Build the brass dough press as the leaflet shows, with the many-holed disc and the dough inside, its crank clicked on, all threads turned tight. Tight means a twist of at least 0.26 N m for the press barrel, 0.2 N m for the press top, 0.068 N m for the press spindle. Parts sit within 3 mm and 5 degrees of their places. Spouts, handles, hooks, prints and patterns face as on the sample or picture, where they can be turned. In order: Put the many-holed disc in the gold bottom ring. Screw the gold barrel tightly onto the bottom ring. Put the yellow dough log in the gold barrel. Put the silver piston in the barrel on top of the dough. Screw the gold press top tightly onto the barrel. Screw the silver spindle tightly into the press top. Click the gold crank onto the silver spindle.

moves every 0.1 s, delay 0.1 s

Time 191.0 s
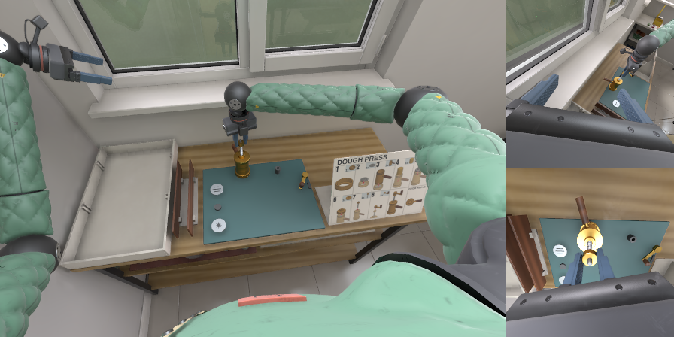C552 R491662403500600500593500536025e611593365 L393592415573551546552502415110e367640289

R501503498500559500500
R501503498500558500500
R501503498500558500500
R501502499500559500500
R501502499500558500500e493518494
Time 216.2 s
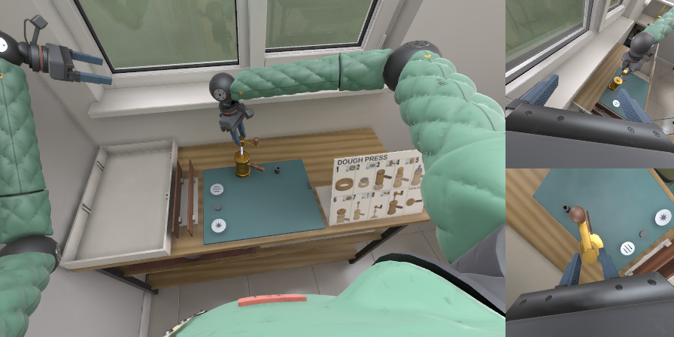C553 R491657402522597489456500410034e598571376 L393592414573551546552502415110e367640289

R501499499500500500466
hold
hold
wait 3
R501497499
R501496499
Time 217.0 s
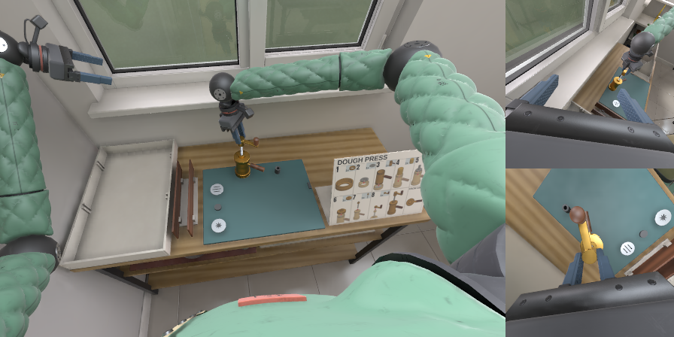C553 R491657402522597489456500410026e598571376 L393592414573551546552502415110e367640289

hold
hold
hold
R500495499
R500492499
R501491499
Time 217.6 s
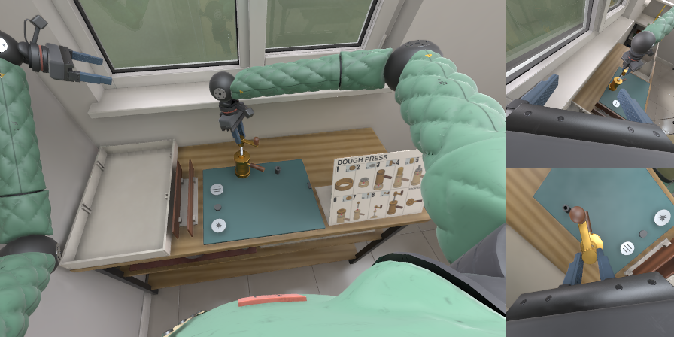C553 R491656402521597489456500410026e598570376 L393592414573551546552502415110e367640289

R501492499
R501495499
R501500499
R501503499
R501503499
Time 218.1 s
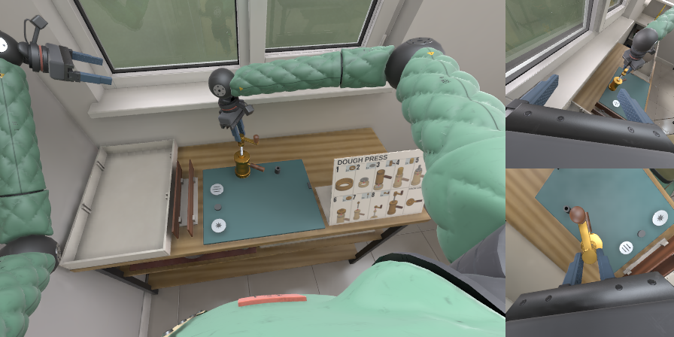C553 R491654402521597489456500410026e599569376 L393592414573551546552502415110e367640289

R501503499
R501503499
R501503499
R501502499
hold
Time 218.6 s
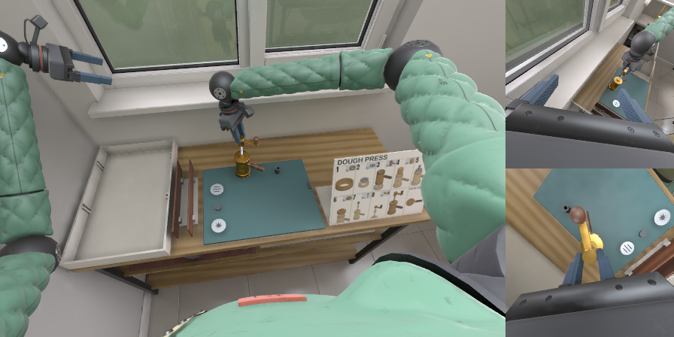C553 R491656403521597489456500410026e598570376 L393592414573551546552502415110e367640288

hold
hold
hold
R501499499500500500513
hold
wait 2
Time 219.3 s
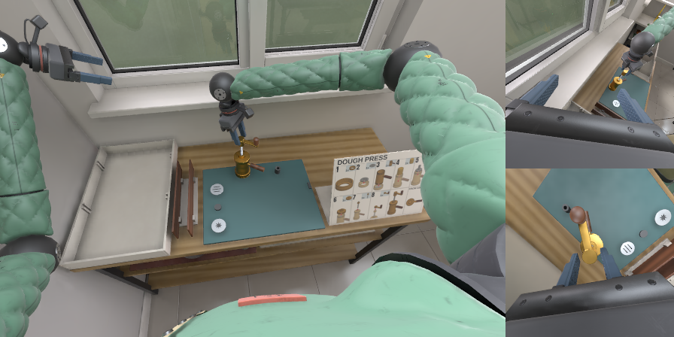C553 R491657403522597489456500410039e598571376 L393592414573551546552502415110e367640289

R501498499
R501495499
R501491499
R501489499
R501489499
hold
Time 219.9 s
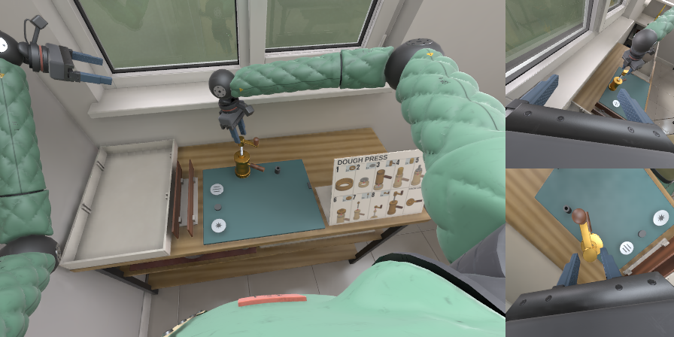C553 R491654403522597489456500410039e599570376 L393592414573551546552502415110e367640289

R501497499
R501499499500500500461
hold
hold
hold
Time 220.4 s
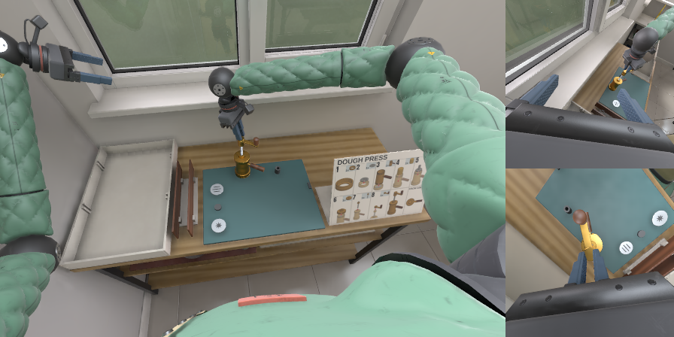C553 R491653403522597489456500410003e599569376 L393592414573551546552502415110e367640289

hold
R501501499
R501504499
R501506499
R501507499
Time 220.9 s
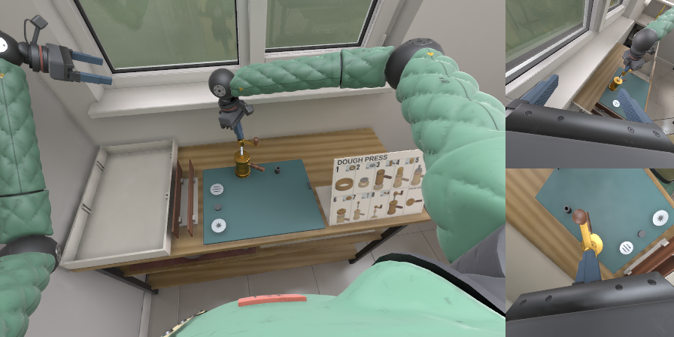C553 R491654403522597489456500410000e599569376 L393592414573551546552502415110e367640289

R501510499
R501513499
R501516498
R501519498
R502521498
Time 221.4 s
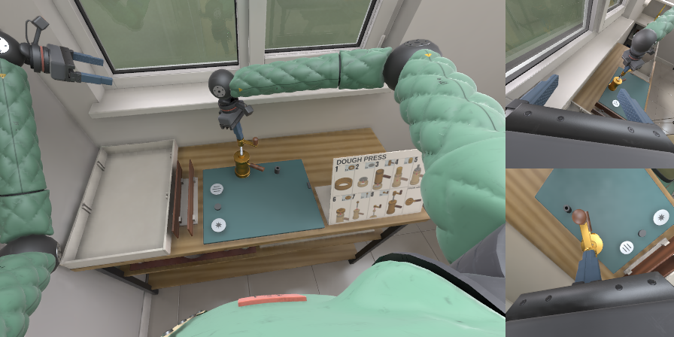C552 R491654404521597490456500410000e597570377 L392592415573551546552502415110e366640290

R502523499
R502524498
R502523498
R503517498
R503510498
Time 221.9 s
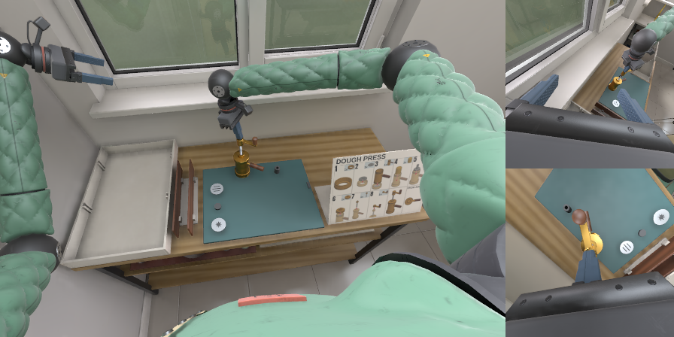C552 R490654405521597490456500410000e597571379 L392593416573551546552502415110e366640292

R503503498
R502497498500500500539
R502496497
R501496497
hold
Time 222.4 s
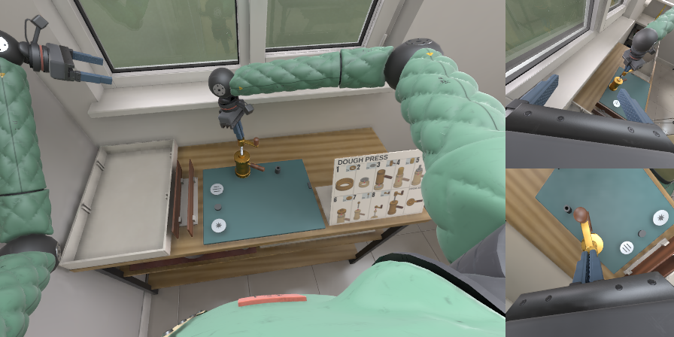C553 R491654403522597489456500410014e598569375 L393592415573551546552502415110e367640289

hold
hold
R501500499
R501504500
R501507499
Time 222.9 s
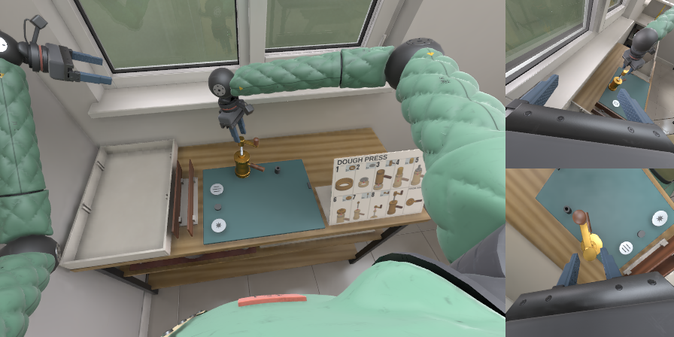C552 R491653403522597489456500410039e598569376 L393592414573551546552502415110e367640289

R501509499
R501509498
hold
R501501499
R501499499500500500461
